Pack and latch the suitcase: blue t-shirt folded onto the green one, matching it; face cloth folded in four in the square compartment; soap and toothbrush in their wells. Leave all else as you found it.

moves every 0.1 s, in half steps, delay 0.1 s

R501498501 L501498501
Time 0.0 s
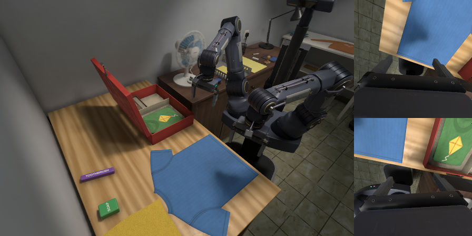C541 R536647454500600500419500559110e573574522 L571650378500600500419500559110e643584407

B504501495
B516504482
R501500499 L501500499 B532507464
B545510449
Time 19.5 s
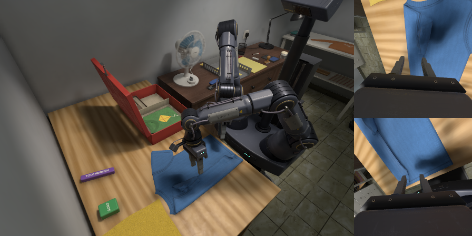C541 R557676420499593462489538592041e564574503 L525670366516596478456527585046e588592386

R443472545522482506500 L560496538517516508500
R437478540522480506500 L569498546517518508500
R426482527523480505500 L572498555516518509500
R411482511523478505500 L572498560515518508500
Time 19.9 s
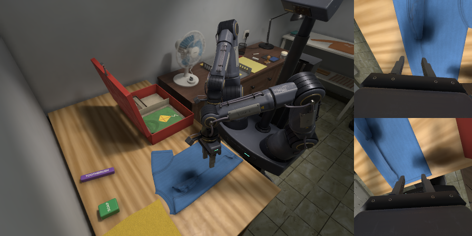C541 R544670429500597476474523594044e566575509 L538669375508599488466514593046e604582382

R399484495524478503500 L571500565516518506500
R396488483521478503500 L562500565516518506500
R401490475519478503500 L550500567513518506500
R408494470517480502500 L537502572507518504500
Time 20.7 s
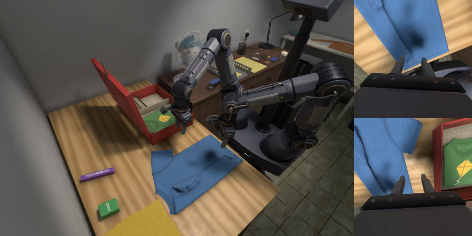C541 R504668419501600500448500585044e550576477 L555671406499600500492500600046e621574384

R432522446500490503500 L492522580500516500500
R437528450500492503500 L491524575500516500500
R446528459499494501500 L489526566500514500500
R453528468499494501500 L488526557500512500500
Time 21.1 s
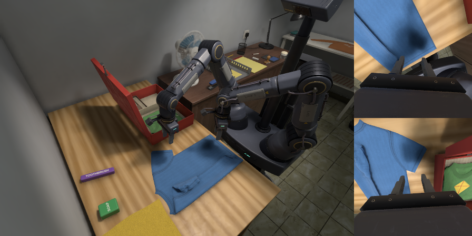C541 R490673408500600500442500582044e539584463 L553677422500600500504500600046e613576390

R461532478499494501500 L491526549500510500500
R468540484 L492530544501508501500
R475544488 L490532537501506501500
R480546492 L492532533500506500500
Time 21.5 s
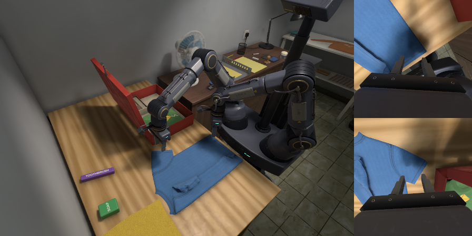C541 R482681403500600500440500580044e533591456 L551683432500600500511500599046e605579397

R483540495 L493528526500506500500
R493520499 L498514511
hold
hold
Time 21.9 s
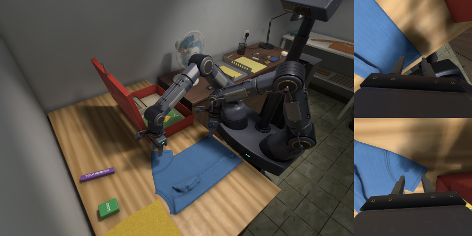C541 R478688402500600500440500580044e529596453 L549688437501600500514500599046e600581401

R503498500
hold
R503498500 L503500497
hold
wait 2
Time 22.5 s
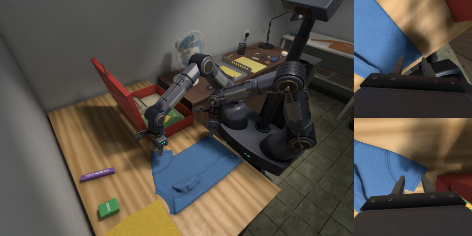C541 R479688402500600500440500580044e529596453 L549688436500600500514500599046e600581400

R499510501 L504510501500500500494
R497524503 L507524504
R497534503 L506534503
R501532501 L503534503
R501528501 L503530500
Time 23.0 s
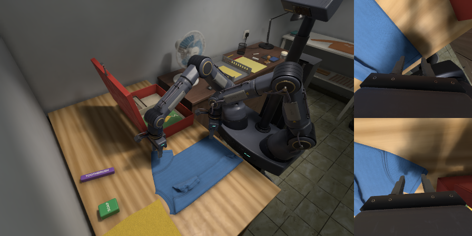C541 R478692403500600500440500580044e528598452 L550692437501600500514500599040e598583402

R501524501 L503524500
R503518500 L503518500
R503512500 L503514500
R503506500
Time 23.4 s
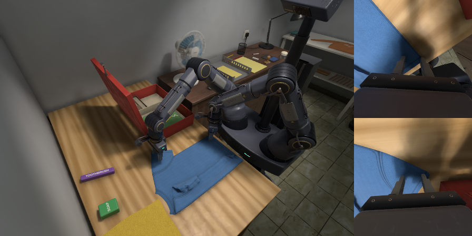C541 R478698403500600500440500580044e526600451 L550698437501600500514500599040e595585403

hold
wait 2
R504502498500500500497 L501502499500500500495
R504502496500500500490 L501504496500500500490
R505502494500500500490 L500504494
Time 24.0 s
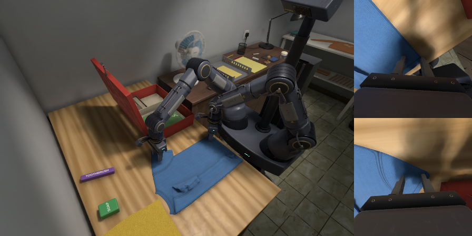C541 R478699403499600500440500580044e526600451 L550699437500600500514500599040e594585403

R508502494501500499490 L501504493500500500490
R507502495501500499496 L501504493
R507502495500500500490 L501504493499500501495
R507502495 L502504491
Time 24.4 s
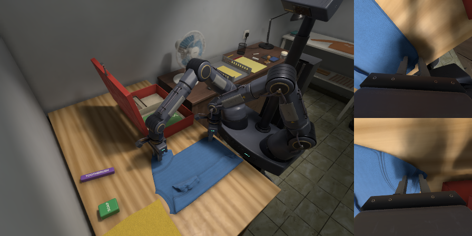C541 R479699402500600500440500580024e526600450 L550699436500600500514500599023e594585402

R507502495500500500496 L502504491500500500496
R507502493 L502504491
R507502493500500500495 L501504493500500500495
R508502494 L501504493
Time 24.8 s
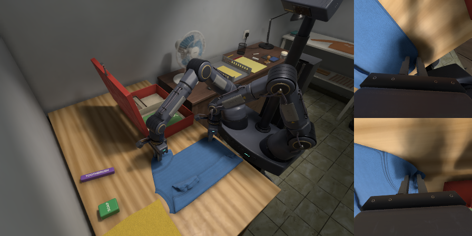C541 R479699401500600500440500580015e527600449 L549699435500600500514500599014e595585402

R507502495500500500495 L501504493500498500496
R508502494 L502504491
R508502494500498500497 L502504491500500500497
R508502494 L502504491
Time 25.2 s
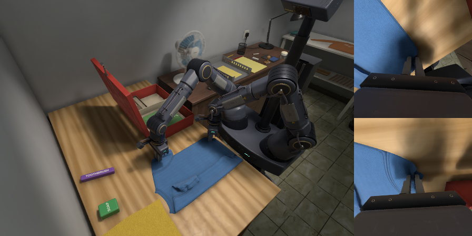C541 R480698400500600500440500580005e527600449 L549699433500600500513500599004e595585401

R507502495500500500495 L504504493499500499495
R508502494 L504504493
R508502494 L503504494
L503504494
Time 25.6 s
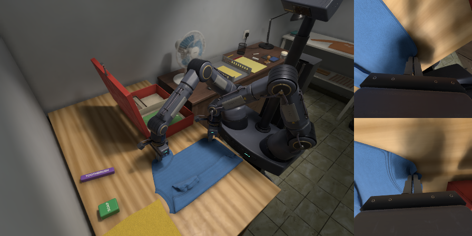C541 R481698399499600500440500580003e527600448 L549699433500600500514500599002e595585400

hold
hold
R505492494 L504498496500494503500
R508480491504500501500 L505492494502488504500
R511472488 L505488494503484506500
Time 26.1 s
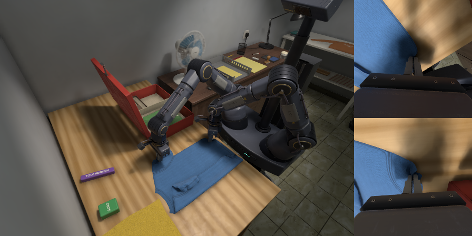C541 R481698398500600500440500580003e528600448 L549698432500600500512500599002e595584400

R512470490504500504500 L507486495503482506500
R512472490504500504500 L507488495503482506500
R513472485504498504500 L505488494503482506500
R512472484504500504500 L505488494505480507500
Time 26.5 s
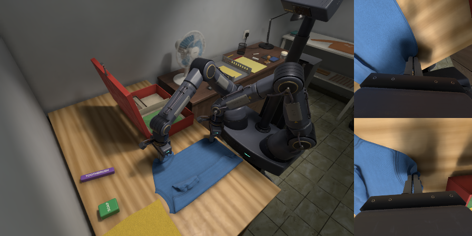C541 R484692396497600503440496580003e531598446 L550696431496600502500498600002e599582400

R513470482506500505500 L508486494505478507500
R516470482507500504500 L507486493505478507500
R519472479507500504500 L508488491505478507500
R519474479506500505500 L508490491506476508500
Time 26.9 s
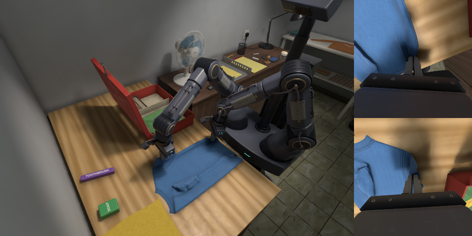C541 R486686392494600507440491579003e535596444 L551693429490599504485494599002e604579399

R520476478506500505500 L510490492506474508500
R519476477506500505500 L511490491507474507500
R519480477506500505500 L509490490507474507500
R520482475506500505500 L508492488509474508500
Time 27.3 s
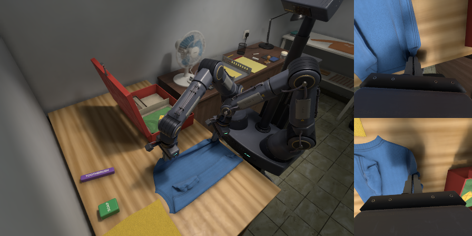C541 R490681387491599512440485579003e539596440 L553691427484598506467489594002e610576399

R523486475507500504500 L509494490509474508500
R523490472507500504500 L509494490510474507500
R523494472507500507500 L511496491510474507500
R521500474507500507500 L509498490510474507500
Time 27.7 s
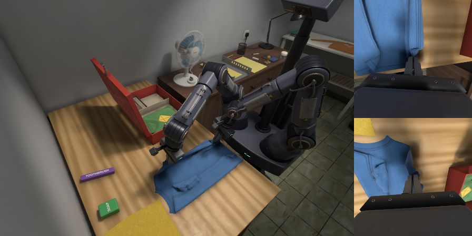C541 R494678381488598517441479578003e542597435 L554690425477597509451480585002e615574398

R523502475506498505500 L511500491510474507500
R522506476506500505500 L509502490512476505500
R520508475506500505500 L508502491512476505500
R519512477507500504500 L508504491512476505500
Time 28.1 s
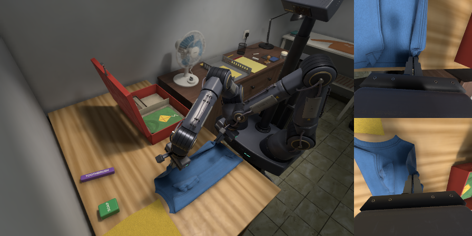C541 R499679376483596521442473577003e546600429 L556690423471595512437471572002e619573397

R519514479507500504500 L510504492512476505500
R518516481506500505500 L510506492510478504500
R518518481506500505500 L507506493510478504500
R515520481504500504500 L505506494512478505500
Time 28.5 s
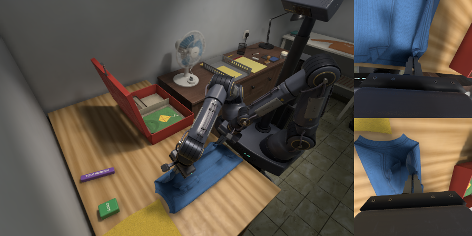C541 R502682371480594526443467575003e548605423 L558691421465593514427463557002e620573397

R513520482504500504500 L507506493512480505500
R512520487504500504500 L505508494510482504500
R511518488504500504500 L506508497509484502500
R508512494 L504504498506490503500
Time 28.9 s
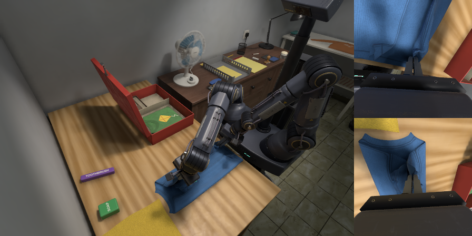C541 R505687367477593530444463574003e551610418 L559693419460590516421457543002e620573396

L503500500
hold
hold
hold
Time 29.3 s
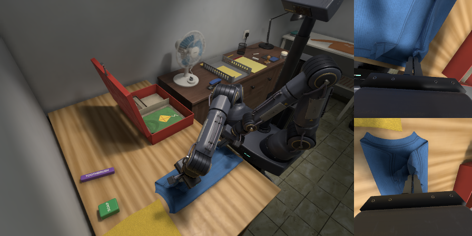C541 R506688366477592531444461574003e551612416 L559693419458589517419455538002e620573396

hold
L500500503
L499500504
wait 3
R504508498503500503500 L503502500504492501500
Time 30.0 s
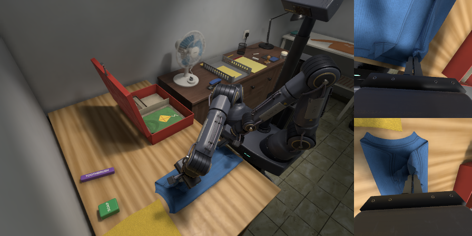C541 R506688366477592531444461574003e551612416 L559694419458589517419455538002e619573396

R508516494504500504500 L506504497509486502500
R508518491504500504500 L510506492509486502500
R507516493503500503510 L511506491509488502510
R506510497501500501507 L507504495504492501508
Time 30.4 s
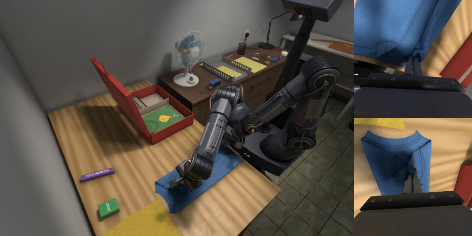C541 R507691364475591533445459573003e552615414 L560695418456588518417452530002e619573395

R503502500500500500517 L504500498503496500518
R501494501500500500500 L504496498500500500500
R503490500500500500525 L507492495500500500524
R507480495 L511482494
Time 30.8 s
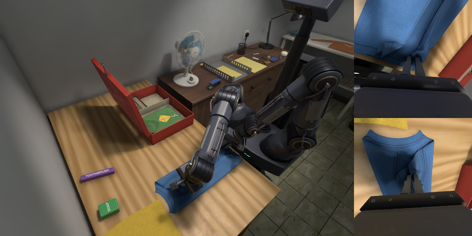C541 R508692364475591533445458572010e553616413 L561695417455587518417451526018e619573392

R507466493500500500524 L514468491500500500506
R505446494 L509448487
R504438498 L504440484
R503456500 L501458490
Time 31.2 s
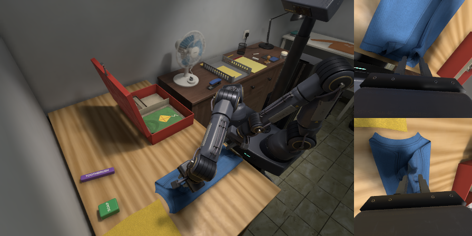C541 R509685362475591534445458572034e554615413 L563688414455587518417451526034e630571390

hold
L500498500
hold
R500498503 L500498500
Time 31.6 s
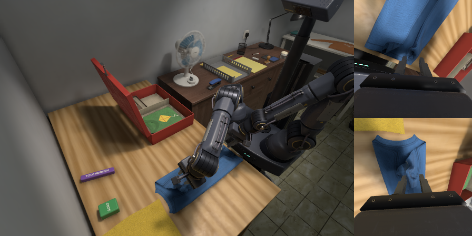C541 R509680362475591534445458572034e554614414 L563683413455587518416451526034e637571388

R495496509497496497500 L504494490496506499500
R488494513494492495500 L506490476493514496500
R484492518494490492500 L507486469494518495500
R484492518492488490500 L505484464493518493500
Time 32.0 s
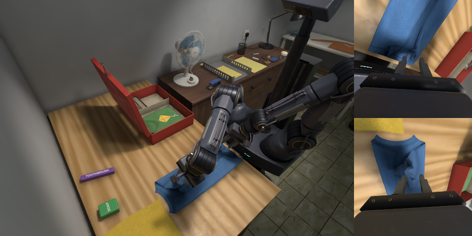C541 R508679363475592531443460572034e553612416 L564682410457588518417453531034e639571386

R481492518491488492500 L507484460491520492500
R481492518491488492500 L505484459490520493500
R478492518491486489500 L504482455490522493500
R477492519490484488500 L499482453491524492500
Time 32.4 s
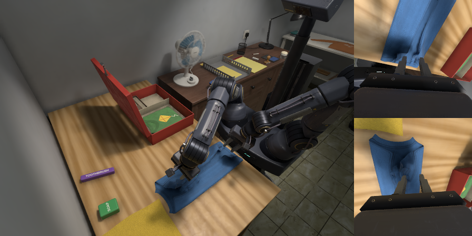C541 R504678367479595524434468568034e549606422 L565679401464591519421459545034e643572381

R480494519490484488500 L495484452490526491500
R481494518490484488500 L492486449487526491500
R481494518488484486500 L489488447487528491500
R482494516488484486500 L485492448487528491503
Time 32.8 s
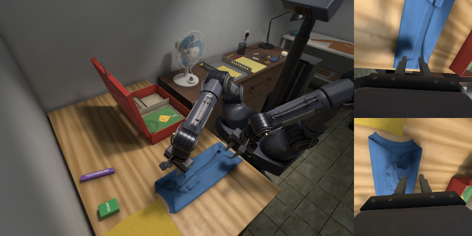C541 R499677370486598515424480561034e544602429 L564675390473595518429468563034e642573379

R482496514488482486500 L478494450488530492500e464506483
R486496512488482486500 L471496452488530495500
R489496509487482488500 L462498452490532502500
R490498508488480489500 L455500451492534506500
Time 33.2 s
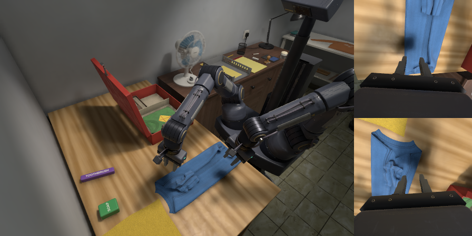C541 R495676373495600505415493552034e538600436 L559674379482597514443478579035e635574376

R490500505487478494500 L448500450493534507500
R492502500489476498500 L443500450493534507500
R490502499489476501500 L440500450493534507500
R489502498487476502500 L438502452495534509500
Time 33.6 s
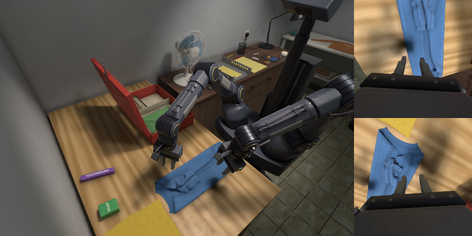C541 R493677374500600495407502538034e533599441 L548674368482597514466481592037e626577371

R488504495486476501500 L434502453493534510500
R488506492487476499500 L434502453492534509500
R488508492489478501500 L437502456493532507500
R490508491489478501500 L439504457493530507500
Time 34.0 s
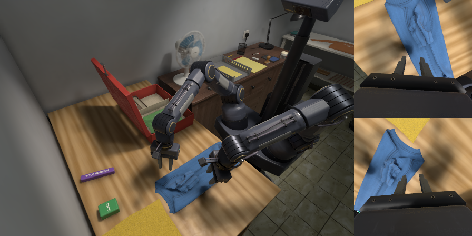C541 R490678372502599486402504520034e530600445 L534675358480597514491484598037e615583365

R492508490489478501500 L442504463495530509500
R491508492489480501500 L445504466496528507500
R494508492490480499500 L449504467495528506500
R493510493492482500500 L453508468493526507500
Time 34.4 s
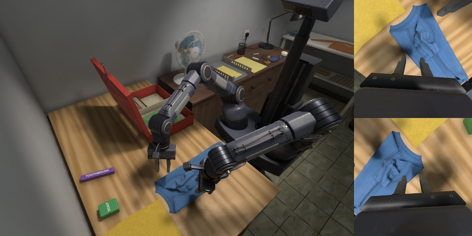C541 R488680370504597478400505504034e526602447 L521676349478596515515488598037e605592359

R495514493492482503500 L456518471492524509500
R495518493493482505500 L459528474493522510500
R497522494493484505500 L462536479495520509500
R496524496493486505500 L467540480493520507500
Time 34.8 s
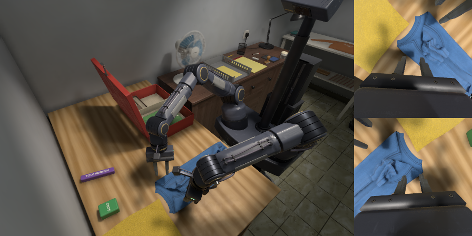C541 R486683368506596473401504490034e523605447 L511680342476596515533494594037e598600355

R496526496494486503500 L467542483493518507500
R498522496496488502500 L472534486495514506500
R500514497497494503500 L485522492496508504500
hold
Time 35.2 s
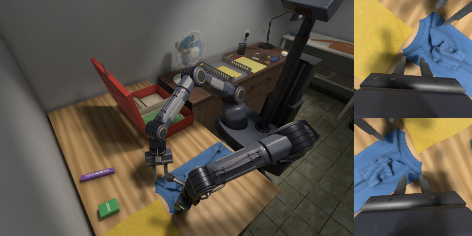C541 R485689367507595470402501480034e521608448 L504689338473595515545499589037e592609353

L501498501
L500498500500500500500
hold
hold
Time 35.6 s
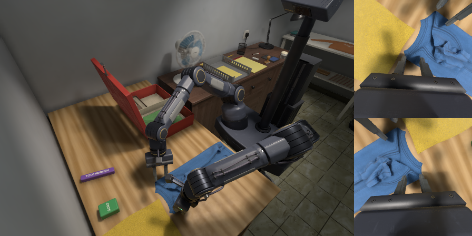C541 R485689367506595470402500479034e521608448 L504690338473595514547500589037e591610353

R501510501 L502510504
R501522501 L500522506
R500530503 L499530504
R501526501 L500526503
